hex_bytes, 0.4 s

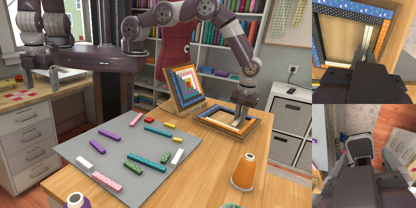R -412 269 703, 0 100 0, -99 0 15, 94. L 376 381 741, 5 100 6, 74 0 -68, 15. Base. Camera 1130, 2 41 91, 100 -5 0

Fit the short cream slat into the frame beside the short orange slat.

80080080080080080000081A7FE88E80372A7FEABF800800800
